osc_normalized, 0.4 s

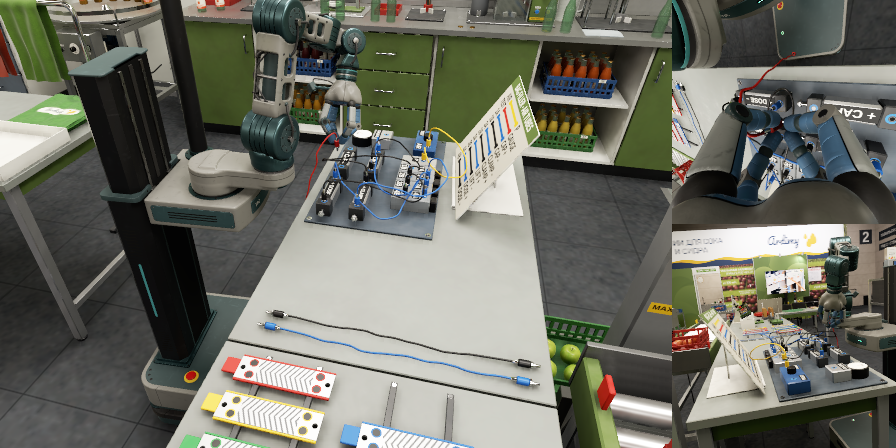R 371 167 997, -6 -43 -90, 78 55 -31, 14, tips 0 -19 155, 13 0 152, 0 13 152, -18 0 155. Base. Camera 572 -1043 1584, -14 80 -59, 99 17 -1

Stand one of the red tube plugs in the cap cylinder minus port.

[0.033, 0.239, -0.128, -0.151, 0.021, 0.041, 1.00, 0.000, 0.011, -0.003, -0.014, 0.000, -0.011, 0.000, -0.014, -0.011, 0.014, 0.000, -0.009, 0.000, 0.000, 0.000]
